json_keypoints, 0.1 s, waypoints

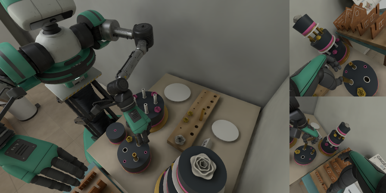R 518 -294 314, 1 0 -100, 91 41 1, 96, tips 15 -12 123, 21 106 124, 4 106 125, -13 107 122, -28 104 102. L 559 -69 161, -1 -1 -100, -97 24 0, 22, tips 14 -29 124, 24 -66 126, 7 -67 125, -10 -40 66, -22 -39 60. Base. Camera 796 -237 678, -49 50 -71, 78 62 -11
{"right": {"points": [517.1, -293.3, 434.3, 465.5, -317.7, 313.9, 571.0, -269.6, 314.8], "thumb": [15.0, -12.0, 123.1], "index": [21.1, 105.6, 124.2], "middle": [4.0, 106.3, 125.3], "ring": [-12.5, 106.7, 121.6], "little": [-28.1, 104.4, 102.2]}, "left": {"points": [559.6, -68.4, 281.1, 538.4, -64.0, 161.2, 579.5, -74.3, 161.0], "thumb": [13.9, -29.1, 123.6], "index": [23.9, -66.2, 125.6], "middle": [6.6, -66.6, 125.5], "ring": [-10.0, -40.4, 65.9], "little": [-21.7, -39.3, 59.5]}, "base": [0.0, 0.0, 0.000]}

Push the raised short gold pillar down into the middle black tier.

{"right": {"points": [518.0, -293.2, 434.3, 466.2, -318.1, 314.1, 571.8, -270.1, 314.6], "thumb": [14.9, -12.0, 123.1]}, "left": {"points": [558.0, -67.5, 248.2, 537.1, -63.3, 128.1, 580.1, -74.0, 128.3], "thumb": [15.9, -26.1, 124.6], "index": [23.9, -66.8, 125.6], "ring": [-10.1, -40.9, 65.0], "little": [-21.5, -39.6, 58.8]}, "base": [0.2, 0.2, -0.001]}
